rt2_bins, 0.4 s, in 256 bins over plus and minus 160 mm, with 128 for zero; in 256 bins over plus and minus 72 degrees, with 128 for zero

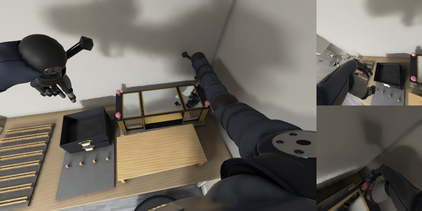R 625 -551 205, -2 10 -99, 25 -96 -10, 23, tips 14 27 125, 24 66 126, 6 65 126, -10 42 56, -22 42 51. L 530 101 475, 0 0 -100, -87 -50 0, 29, tips 15 -25 124, 24 -68 125, 7 -69 125, -10 -40 66, -21 -39 60. Base. Head -25 52. Camera 118 -32 827, 56 -26 -79, -43 -90 0

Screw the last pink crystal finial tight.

0 128 128 128 128 129 187 158 128 123 128 128 133 128 128 134 128 128 129 131 128 126 130 128 128 128 128 128 128 178 128 128 128 128 128 128 128 128 128 128 128 128 128 128 128 128 128 128 128 128
